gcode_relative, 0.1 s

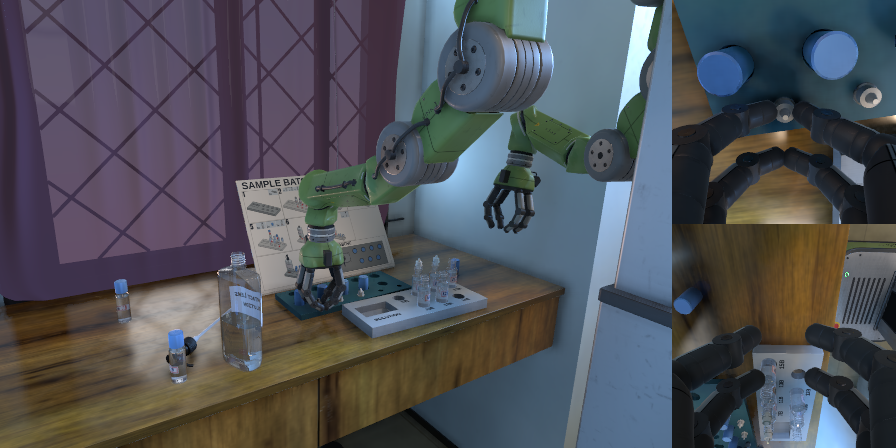R 418 -260 921, -2 20 -98, -100 -5 1, 30, tips 18 -23 146, 18 23 146, -18 23 147, -18 -23 147. L 491 219 780, 0 0 -100, -13 -99 0, 9, tips 18 13 146, 18 -13 145, -18 -6 143, -18 7 143. Base. Camera -347 646 1206, 85 -47 -25, -48 -88 1

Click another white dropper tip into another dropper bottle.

T1 G91 G1 X0.0 Y0.0 Z0.0 A0.0 B0.0 C0.0 S29.4
T2 G91 G1 X-2.6 Y-6.0 Z8.2 A0.0 B0.0 C0.0 S0.0
T2 M100 (middle) 0.0 -1.2 0.7
